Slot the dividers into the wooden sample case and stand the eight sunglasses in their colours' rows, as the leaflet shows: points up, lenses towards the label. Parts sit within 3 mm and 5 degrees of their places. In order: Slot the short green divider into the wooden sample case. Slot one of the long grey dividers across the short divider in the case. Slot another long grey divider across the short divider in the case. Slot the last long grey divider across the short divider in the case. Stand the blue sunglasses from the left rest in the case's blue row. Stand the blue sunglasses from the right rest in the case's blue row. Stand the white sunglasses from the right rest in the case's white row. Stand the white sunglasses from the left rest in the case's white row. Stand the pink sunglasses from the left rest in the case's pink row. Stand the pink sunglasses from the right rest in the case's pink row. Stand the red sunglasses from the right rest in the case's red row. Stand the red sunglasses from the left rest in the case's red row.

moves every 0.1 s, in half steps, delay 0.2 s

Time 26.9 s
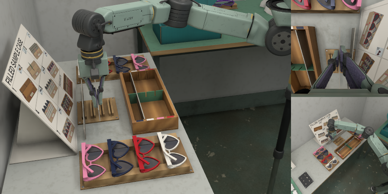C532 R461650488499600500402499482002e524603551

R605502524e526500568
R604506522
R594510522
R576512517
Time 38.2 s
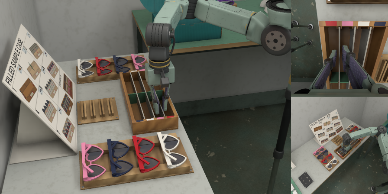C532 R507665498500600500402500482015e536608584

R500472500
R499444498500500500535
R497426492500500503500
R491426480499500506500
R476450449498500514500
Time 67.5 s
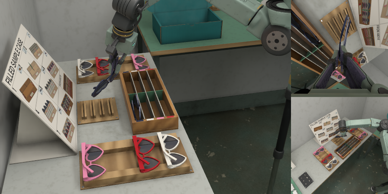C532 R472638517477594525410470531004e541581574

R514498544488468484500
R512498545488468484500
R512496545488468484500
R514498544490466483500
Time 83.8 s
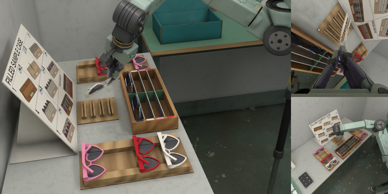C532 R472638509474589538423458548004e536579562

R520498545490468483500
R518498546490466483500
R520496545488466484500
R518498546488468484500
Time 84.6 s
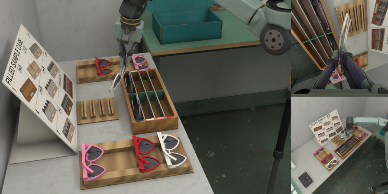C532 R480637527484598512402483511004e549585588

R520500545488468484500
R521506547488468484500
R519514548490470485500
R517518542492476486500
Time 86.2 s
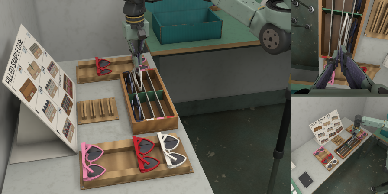C532 R489648546501600500405501469004e557598603

R500536500
R500524500
R500512500500500500510
R500504500500500500509
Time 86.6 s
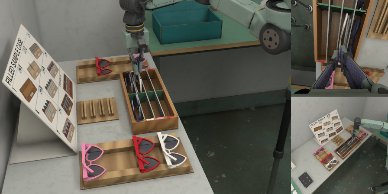C532 R488656546501600500405501469004e556602604

hold
hold
hold
hold
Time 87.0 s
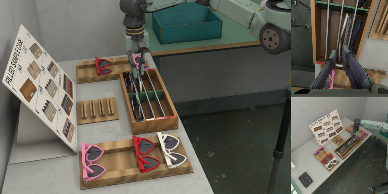C532 R488657546502600500405501469015e556603604

R500472497501500502500
R505448487501500504507
R521452453496502512500
R538474422495504521500
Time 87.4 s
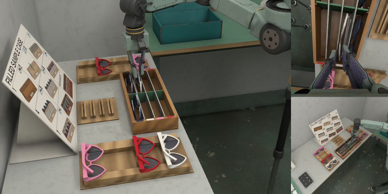C532 R488656546501600500405501469015e557602604

R547494403494504526500
R548500398492504527500
R547502400491506526500
R549502397492506527500
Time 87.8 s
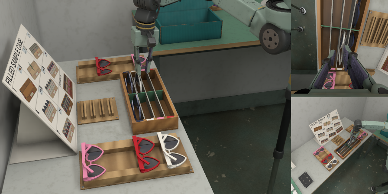C532 R495649532488599498405488471022e558597604

R548502398492504527500
R548502395491504529500
R549502397491504529500e451494451
R549504397492504527500e433508437
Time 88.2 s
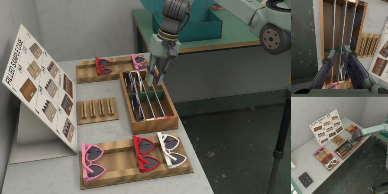C532 R504649512469595495408469476022e556593600

R548508398493504525500e427506417
R548514398492504523500e421514399
R547518400493504522500e424512385
R550526401494502519500
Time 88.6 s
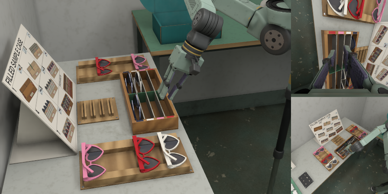C532 R514650491451587491416450480022e543592586

R548528405494502516500
R545530412496502515500
R534524430498502511500
R525518448497502507500
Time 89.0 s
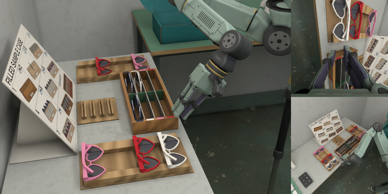C532 R524655471439579489423438485022e530592561

R515510472498500504500
hold
R500500500
hold
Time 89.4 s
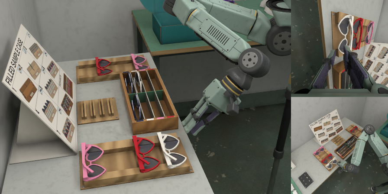C532 R530659459434574489427433487022e526592542

hold
hold
R486518498499500508500
R472536495496500515500
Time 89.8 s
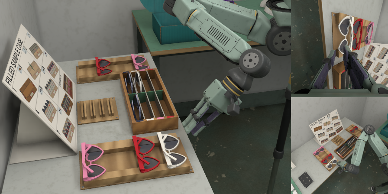C532 R530659459434574488427433486022e526592542

R465544493496500512500
R467536494497500507500
R469524495
R473514497500500503478
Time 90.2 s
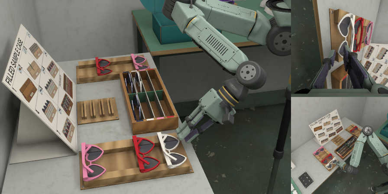C532 R524666458429569487432428488022e525594540

R483506497
R493500497
hold
hold
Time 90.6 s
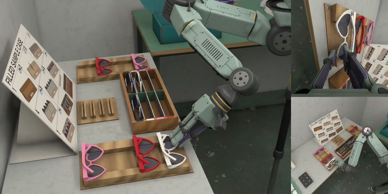C532 R520668457428568487433427488016e524596541

hold
hold
hold
hold
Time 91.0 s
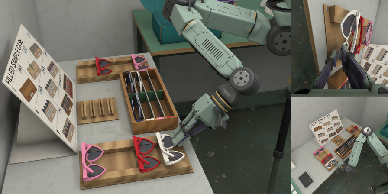C532 R520667457427567487434426488011e525596541

hold
hold
R502484503
R503458505
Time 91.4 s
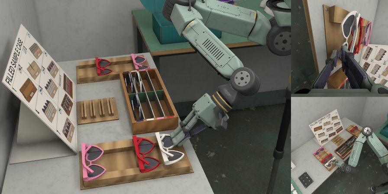C532 R520667457426566487435425487010e525595540

R505440507500502493500
R501436509501500487500e513478542
R496426515502498479500e505510563
R488418525505496472500e506520574
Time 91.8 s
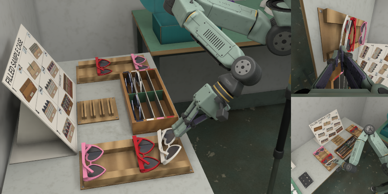C532 R521658458428568487433427487004e526591543

R477422541506496467500e513514581
R470436555507494465500e521508585
R464460570506494464500e522522587
R457478582508494463500e528518585
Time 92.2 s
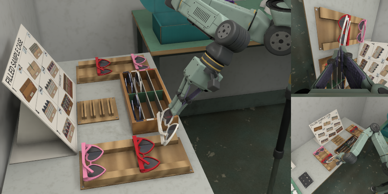C532 R518643464444582487420442483004e528593557

R454490587508494463500e529518575
R454492587506492464500e526522565
R454494587506494464500e520528552
R453496590508494463500
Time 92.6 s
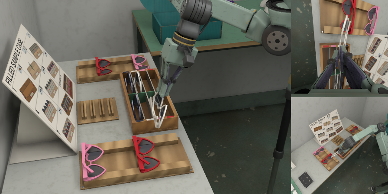C532 R509638481468594489409466477004e534597574

R455502588507494465500e515510528
R458508583507494468500e518488522
R465514569507496475500e518476514
R474516550506498484500e510484507
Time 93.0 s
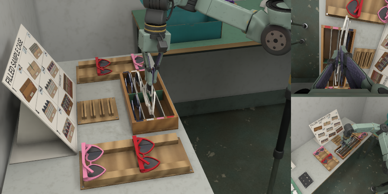C532 R500638498493599492405491471004e537601583

R487512526501498492500
R496504508
hold
hold
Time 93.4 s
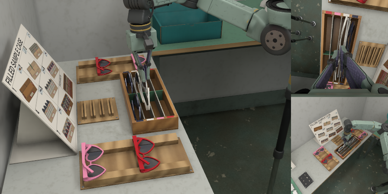C532 R495641507504600494405502469004e540599585

hold
R502518499
R502536499
R503542500498500501500
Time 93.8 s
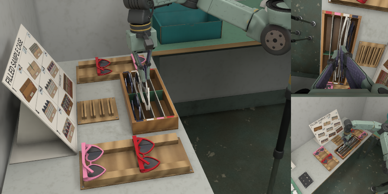C532 R495641507504600494405502469004e540599585

R500538500
R500534500
R497538500
R497538500
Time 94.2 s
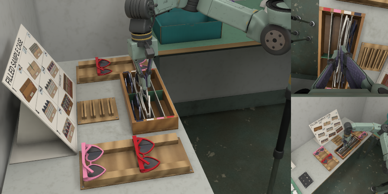C532 R496649507503600494405501469004e540603587

R500536500
R500524500
R500514500500500500510
R500504500500500500509
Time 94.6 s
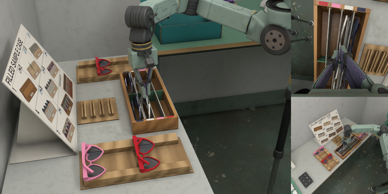C532 R495656507504600494405501469004e539607588

hold
hold
hold
hold
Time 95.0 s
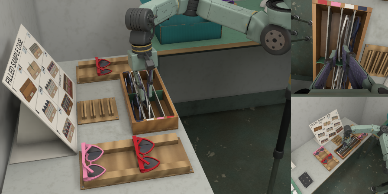C532 R495657507503600494405501469015e539607588

hold
R498474497
R495452489501500504507
R488452462497502517500
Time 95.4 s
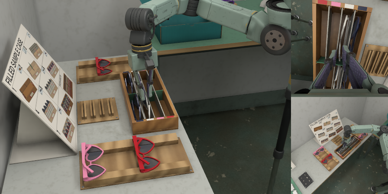C532 R495657507504600494405501469015e539607588

R479474436495504528500
R472492419494506533500
R470498416495508535500
R472502415494508536500
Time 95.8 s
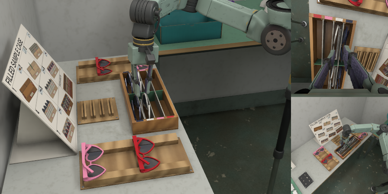C532 R492649498490599492405488471022e538602584

R470502416494508536500
R469504414494508536500
R469508412493508535500
R469516407493506535500
